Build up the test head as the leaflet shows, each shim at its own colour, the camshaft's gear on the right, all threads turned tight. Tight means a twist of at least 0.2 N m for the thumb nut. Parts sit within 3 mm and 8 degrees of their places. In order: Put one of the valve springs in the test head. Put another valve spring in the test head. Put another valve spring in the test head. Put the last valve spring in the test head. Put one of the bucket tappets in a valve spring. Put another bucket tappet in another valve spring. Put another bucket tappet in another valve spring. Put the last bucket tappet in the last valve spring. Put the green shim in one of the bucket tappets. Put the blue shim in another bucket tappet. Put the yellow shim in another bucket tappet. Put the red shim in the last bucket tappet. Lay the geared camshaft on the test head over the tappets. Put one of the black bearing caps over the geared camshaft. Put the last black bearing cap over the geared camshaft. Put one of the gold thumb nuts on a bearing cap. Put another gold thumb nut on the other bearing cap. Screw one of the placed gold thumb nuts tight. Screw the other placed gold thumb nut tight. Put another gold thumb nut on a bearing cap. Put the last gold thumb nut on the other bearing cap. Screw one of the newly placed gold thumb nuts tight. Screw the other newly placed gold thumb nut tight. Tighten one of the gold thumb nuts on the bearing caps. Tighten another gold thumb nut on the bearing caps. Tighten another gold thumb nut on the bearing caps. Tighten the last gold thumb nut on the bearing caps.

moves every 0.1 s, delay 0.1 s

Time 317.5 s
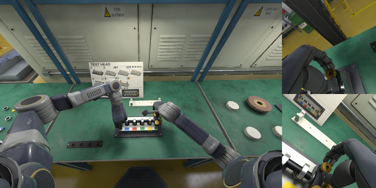C550 R525650334499600499507501600019t514529624i524563625m506564624r490543556l478542551e585626268 L468650319500600500489500599019t516470624i524437625m506436624r490457556l478458551e411582302

R500499499501503499500t501499500i501502500m500502500r500499500 L501499498500503500500t500502500i500498500m500498500
R500499499501499500500t501498500i501504500m500503500 L500500498500499500500t499503500i500497500m500497500
R500500499500480500500t501497500i500504500m500504500 L500500499500480500500t499503500i500496500m500496500e488504491
R500500499500458499500t501496500i500505500m500505500r500499502l500499501 L500500499500458500500t499503500m500498500
